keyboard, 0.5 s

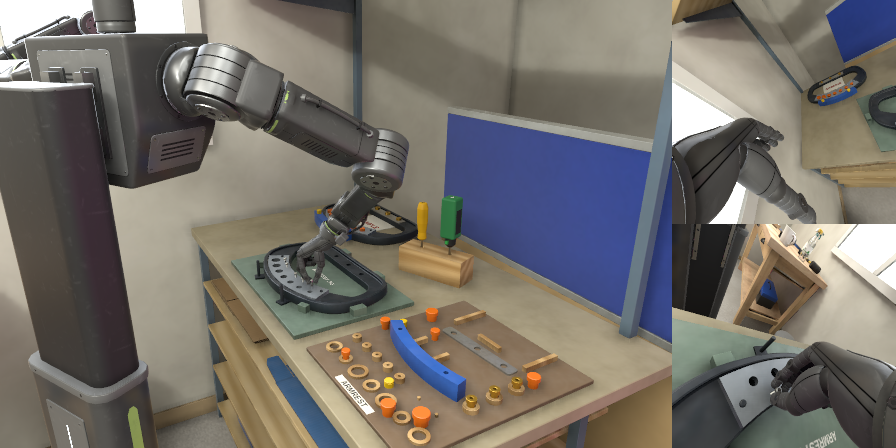R -72 550 1161, 0 100 -2, -98 1 18, 3, tips 12 30 105, 20 45 106, 6 46 105, -8 34 54, -18 33 49. L -523 121 1420, 1 100 0, -54 0 -84, 81, tips 13 10 103, 18 -89 104, 3 -90 105, -11 -90 102, -24 -88 86. Base. Camera 609, -1 33 94, 100 2 0

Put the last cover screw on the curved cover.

R> f4 k1 thumb 0 -3 1 index 0 3 1
